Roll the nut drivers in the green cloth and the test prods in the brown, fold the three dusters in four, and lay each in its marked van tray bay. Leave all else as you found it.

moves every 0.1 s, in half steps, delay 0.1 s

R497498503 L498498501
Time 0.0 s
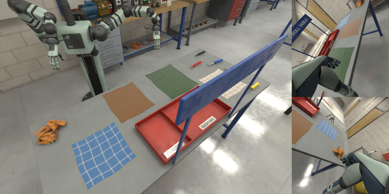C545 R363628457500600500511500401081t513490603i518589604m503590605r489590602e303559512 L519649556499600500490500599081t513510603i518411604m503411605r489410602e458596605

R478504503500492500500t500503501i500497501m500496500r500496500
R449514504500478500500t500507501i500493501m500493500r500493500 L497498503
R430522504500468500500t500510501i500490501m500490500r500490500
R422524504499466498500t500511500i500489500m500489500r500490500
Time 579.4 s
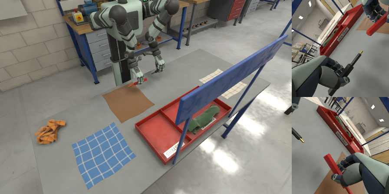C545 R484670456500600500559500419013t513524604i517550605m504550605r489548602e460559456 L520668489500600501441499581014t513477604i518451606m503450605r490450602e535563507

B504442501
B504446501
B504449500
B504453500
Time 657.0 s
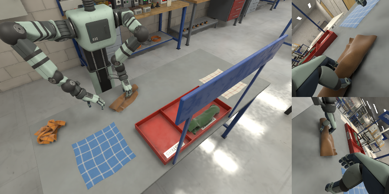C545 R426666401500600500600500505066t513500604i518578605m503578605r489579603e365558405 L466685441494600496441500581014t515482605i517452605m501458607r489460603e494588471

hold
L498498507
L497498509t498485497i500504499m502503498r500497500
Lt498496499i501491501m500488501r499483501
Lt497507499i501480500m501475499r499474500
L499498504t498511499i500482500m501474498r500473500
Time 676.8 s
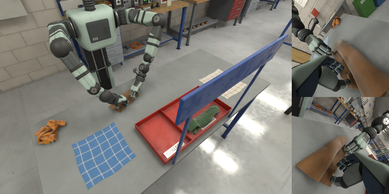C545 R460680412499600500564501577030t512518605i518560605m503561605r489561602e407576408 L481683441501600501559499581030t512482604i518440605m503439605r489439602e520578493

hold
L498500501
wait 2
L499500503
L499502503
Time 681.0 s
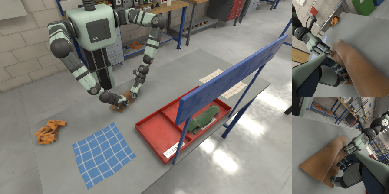C545 R460681412499600500564501577030t512518605i518560605m503561605r489561602e407577408 L481685441502600503559497581004t513470605i518455606m504452605r489450602e519580492

Lt500495500i500506499m500505500r500505500
Lt500499499i500505498m500506499r500505500
L499506504m500506499r500505500
Li499502499m500506499r500505500
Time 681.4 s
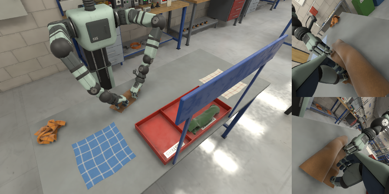C545 R460681413499600500564501577030t512518605i518560605m503561605r489561602e407577408 L481685440502600503559497581000t513470606i518459605m503457606r489456602e519580492

Lt501488497i499505498m500501499r500505500
L502504506t502477492i498510495m500503497
Lt504468486i498516492m501506495
L501506504t504467484i497517491
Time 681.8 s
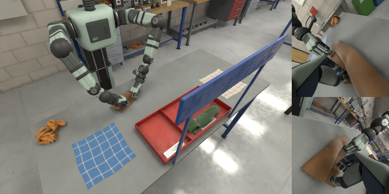C545 R460681412499600500564501577030t512518605i518560605m503561605r489561602e407577408 L481685440502600503559496581000t512470605i519460605m503458605r489462602e519579492

hold
hold
hold
hold
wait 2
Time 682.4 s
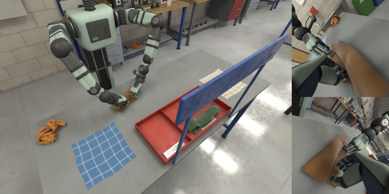C545 R460681413499600500564501577030t512518605i518560605m503561605r489561602e407577408 L481685441502600503559496581000t512468605i518458605m504458605r489462602e519580492

hold
hold
hold
L501504502
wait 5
L499506503
hold
hold
R501504502 L499502503498500501500
R501508502 L499500503496500501500
R501510502 L498498501495502504500
R499510503 L498496501495502504500
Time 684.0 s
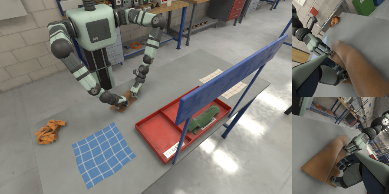C545 R460682412499600500564501577030t512518605i518560605m503561605r489561602e407578408 L481685440501600501559498581000t512468605i518458605m504458605r489462602e520580492

R499508503 L498494501495500504500
R499508503499498498500 L496492501495500504500
hold
L498498501498500501500
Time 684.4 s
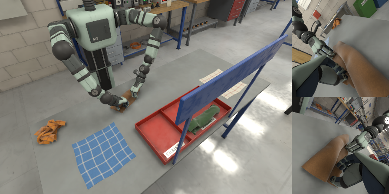C545 R460684413500600500563500577030t512518605i518560605m503561605r489561602e408580408 L480684440498600498559503580000t512468605i518458605m504458605r489462602e521580494

hold
hold
R498500501
R498502501
R499504503
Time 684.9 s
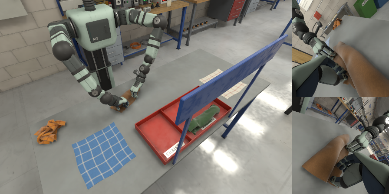C545 R460684412500600500563500577030t512518605i518560605m503561605r489561602e408580408 L480684440498600497559503580000t512468605i518458605m504458605r489462602e521581494

R499506503
R499506503
R499506503
hold
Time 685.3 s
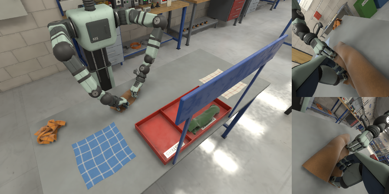C545 R460685413500600500563500578030t512517605i518560605m503560605r489561602e408581408 L480684440498600497559503580000t512468605i518458605m504458605r489462602e521580494

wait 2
R496506501t500501500i499501501
Rt500502500
hold
Ri500502500
hold
Rt500501499i500503500
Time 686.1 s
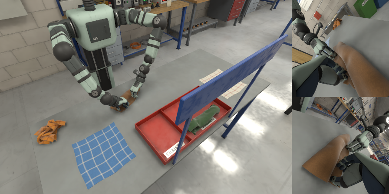C545 R460685413500600500563500578029t513518605i517560605m503561605r489561602e408581408 L480684440498600497559503580000t512468605i518458605m504458605r489462602e521581494

Rt500503499i500499500m500499500r500498500
R499506503t500505500i500495500m500495500r500495500
R501506504t500504500
R501506504i500496500m500496500r500495500
R499506504t500504500i500495500m500496500r500495500
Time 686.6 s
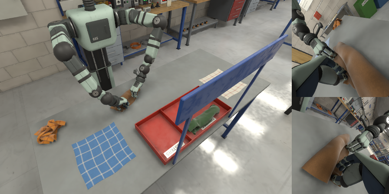C545 R461685413501600500563500578021t513522604i518556605m503556605r489557602e408581409 L480684440498600497559503580000t512468605i518458605m504458605r489462602e521581494

R499506504m500496500r500495500
R499504504i500496500m500496500r500495500
R499506504t500504500i500496500m500496500r500495500
R500506506t500504500i500496500m500496500r500495500
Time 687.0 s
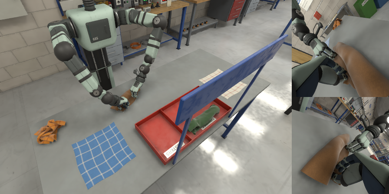C545 R462685414500600500563500578013t513525604i518551605m503551605r489550602e409581409 L480684440498600497559503580000t512468605i518458605m504458605r489462602e521581494

R500504506t500504500i500496500m500496500r500495500
Rt500504500i500496500m500496500r500494500
R497506505t500504500i500496500m500496500r500494500
Rt500504500i500496500m500496500r500494500
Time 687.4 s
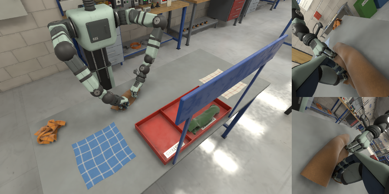C545 R462685414500600500563500578005t512529604i518547605m503547605r489544602e409581409 L480684440498600497559503580000t512468605i518458605m504458605r489462602e521581494

Rt500505500i500495500m500495500r500495500
R496506501t500506500i500495500m500495500
R496506501t500506500i500494499m500495500
Rt500503499i500496499
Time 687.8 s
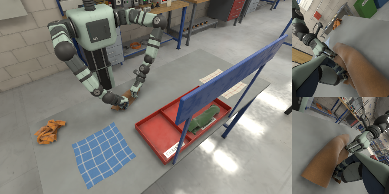C545 R462685415501600499563500578000t512530606i518543606m503543606r489539603e409581409 L480684440498600497559503580000t512468605i518458605m504458605r489462602e521581494

R496506501t501515495i499491497m501495498
Rt503526489i498485494m501492496
Rt504533484i497481491m501490494
hold
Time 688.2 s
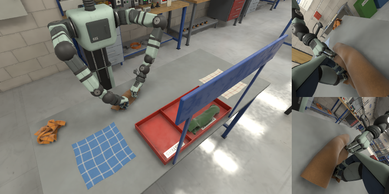C545 R462685415501600499563500578000t512536604i518539604m504542606r489539603e409581409 L480684440498600497559503580000t512468605i518458605m504458605r489462602e521581494

Ri498485492
hold
L499498503
R494498502501500497500t506524487i498487493 L499494503497500499500
